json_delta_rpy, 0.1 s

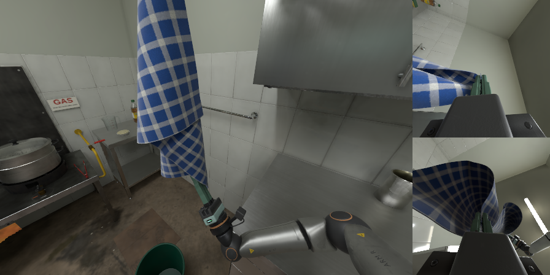R 472 0 1106, 62 44 64, -77 49 41, 4. L 495 53 1712, 98 13 17, -20 36 91, 2. Head -5 28. Camera 131 -8 1429, 88 -8 -47, -9 -100 0

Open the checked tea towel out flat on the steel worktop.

{"right": {"grip": 0.00}, "left": {"grip": 0.00}}
